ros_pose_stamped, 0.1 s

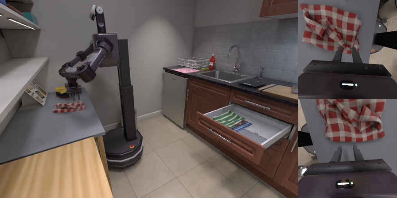R 397 -83 859, 7 32 -95, 100 -1 7, 37. L 360 84 879, 3 -25 -97, -100 -7 -1, 30. Base. Camera 244 1408 1356, -37 -84 -39, -91 41 -2
right_pose: {position: {x: 0.3971, y: -0.0832, z: 0.8588}, orientation: {x: -0.696, y: -0.699, z: -0.138, w: 0.087}}
right_gripper: {position: 0.0366}
left_pose: {position: {x: 0.3599, y: 0.0838, z: 0.8789}, orientation: {x: 0.724, y: -0.678, z: 0.096, w: 0.083}}
left_gripper: {position: 0.0296}
base: {forward: 0.0000, left: 0.0000, turn_left: 0.000}

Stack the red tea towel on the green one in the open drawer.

right_pose: {position: {x: 0.4049, y: -0.0846, z: 0.8651}, orientation: {x: -0.698, y: -0.695, z: -0.148, w: 0.089}}
right_gripper: {position: 0.0416}
left_pose: {position: {x: 0.3708, y: 0.0800, z: 0.8822}, orientation: {x: 0.762, y: -0.633, z: 0.114, w: 0.074}}
left_gripper: {position: 0.0386}
base: {forward: -0.0001, left: 0.0001, turn_left: 0.000}
